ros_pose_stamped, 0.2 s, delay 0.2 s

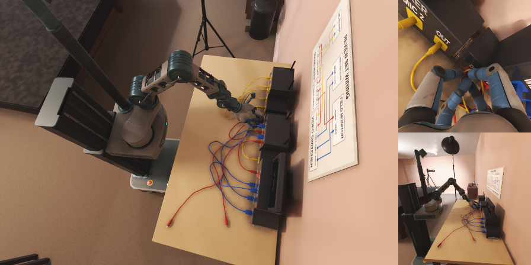R 674 162 33, 73 -9 -68, -11 -99 1, 21, tips 0 -20 158, 23 0 155, 0 20 157, 7 0 142. Base. Camera 506 -336 1064, -13 36 -92, 99 11 -10
pose: {position: {x: 0.6744, y: 0.1621, z: 0.0331}, orientation: {x: 0.916, y: -0.047, z: 0.397, w: 0.026}}
gripper: {position: 0.0211}
thumb: {thumb_x: 0.0000, thumb_y: -0.0204, thumb_z: 0.1576}
index: {index_x: 0.0233, index_y: 0.0000, index_z: 0.1549}
middle: {middle_x: 0.0000, middle_y: 0.0197, middle_z: 0.1570}
ring: {ring_x: 0.0072, ring_y: 0.0000, ring_z: 0.1425}
base: {forward: 0.0000, left: 0.0000, turn_left: 0.000}

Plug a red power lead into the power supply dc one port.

pose: {position: {x: 0.6499, y: 0.1675, z: 0.0546}, orientation: {x: 0.921, y: -0.045, z: 0.387, w: 0.021}}
gripper: {position: 0.0221}
thumb: {thumb_x: 0.0000, thumb_y: -0.0209, thumb_z: 0.1578}
index: {index_x: 0.0302, index_y: 0.0000, index_z: 0.1575}
middle: {middle_x: 0.0000, middle_y: 0.0208, middle_z: 0.1575}
ring: {ring_x: 0.0069, ring_y: 0.0000, ring_z: 0.1428}
base: {forward: 0.0002, left: 0.0000, turn_left: -0.001}
